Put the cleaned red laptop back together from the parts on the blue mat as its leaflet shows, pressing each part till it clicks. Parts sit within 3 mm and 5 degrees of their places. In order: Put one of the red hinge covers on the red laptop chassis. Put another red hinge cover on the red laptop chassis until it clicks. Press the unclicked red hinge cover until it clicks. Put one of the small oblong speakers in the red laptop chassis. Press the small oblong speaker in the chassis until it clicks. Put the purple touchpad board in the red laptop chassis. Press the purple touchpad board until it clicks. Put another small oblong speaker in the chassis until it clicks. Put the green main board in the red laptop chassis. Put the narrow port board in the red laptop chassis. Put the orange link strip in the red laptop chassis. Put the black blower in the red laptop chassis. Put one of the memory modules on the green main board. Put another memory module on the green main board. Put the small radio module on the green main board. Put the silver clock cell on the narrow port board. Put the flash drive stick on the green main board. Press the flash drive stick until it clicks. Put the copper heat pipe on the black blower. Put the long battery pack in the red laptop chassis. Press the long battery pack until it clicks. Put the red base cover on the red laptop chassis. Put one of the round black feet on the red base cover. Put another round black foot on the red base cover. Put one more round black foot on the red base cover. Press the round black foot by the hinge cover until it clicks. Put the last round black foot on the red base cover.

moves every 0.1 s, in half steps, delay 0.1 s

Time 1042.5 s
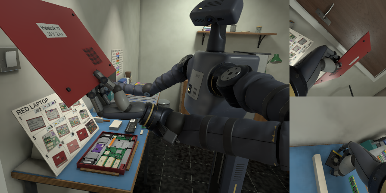C517 R419627580500600501438499579048t515504624i515590625m506544574r490540566l479539559e511576536 L473520346450414509586450505000t515459624i522447625m503449625r489452617l472447608e577530297

hold
hold
Rt500504500i500496500 Lm501510495
Rt500505500i500495500
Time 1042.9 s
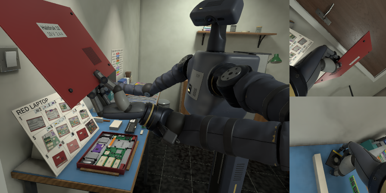C517 R419627580500600500438500579048t515503624i515590625m506544574r490540566l479539559e511576536 L473520346450414509586450505000t515459624i522447625m504449626r489451618l472447608e577530297

hold
Rt500505500i500495500
Rt500505500i500495500
Rt500505500i500495500
Rt500505500i500495500
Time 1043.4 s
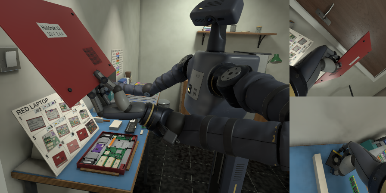C517 R419627580500600501438499579040t515508624i515583625m506544574r490540566l479539559e511576536 L473520346450414509586450505000t515459624i522447625m502449625r488452617l472447608e577530297

Rt500501500i500499500
Rt500507500i500494500m500500499r500500499l500500499
Rt501512500i501488499m500500497r500500497l501500497
Rt501516499i501485498
Ri501486499m500500497r500500497l501501497
Rt501517499i501486499m500500497r500500497l501500498
Rm500500497l500500498
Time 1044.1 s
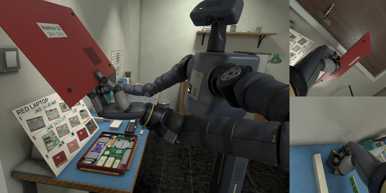C517 R419627580500600500438500579038t515509624i515581625m506544571r490540563l479540556e511576536 L473520346450414509586450505000t515459624i522447625m502449625r488452617l472447608e577530297

Rm500500497r500500497l500500498
R500500503
R502488501m500500497r500501497l500501498
R503474500500498500500
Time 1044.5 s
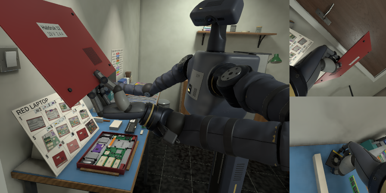C517 R419627580500600500438500579038t515510625i515581626m506544567r490540559l479540554e511576536 L473520346450414509586450505000t515459624i522447625m502449625r488452617l472447608e577530297

R513454493500492500500i501485498m500500497r500501498l500501498
R529442485500482500500 Li497523488m503510494r500502499
R556448473500468500500m500501498r500501498l500501499
R579460462498456499500e606524553
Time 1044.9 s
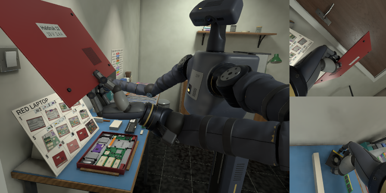C517 R423617578500600501431499572038t515510625i515581625m506544564r490541557l478541552e521580543 L473520346450414509586450505000t515459624i522447625m503449625r488452617l472447608e577530297

R590476455498448499500
R594490453498446499500t500516498r499501499
R592508452498448499500
R582524455498452499500
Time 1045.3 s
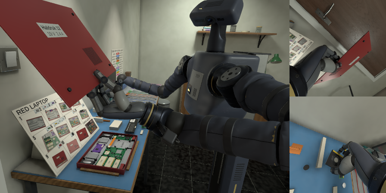C517 R443613569500600501409499541038t515510624i515581625m506545563r490542556l478542551e547582553 L473520346450414509586450505000t515459624i521447625m504449625r488452617l472447608e577531297

R563538467498462499500
R540544480498474499500
R520540490
R508530496498496499500
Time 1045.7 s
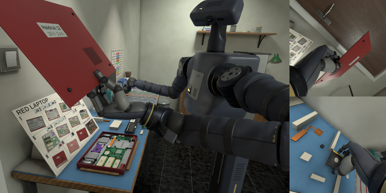C517 R455621563500600501402500517038t515510624i515581625m506545563r490543556l478542551e558584554 L473520346450414509586450505000t515459624i521447625m504449625r488452617l472447608e577531297

R503516500
hold
hold
hold
R500500500
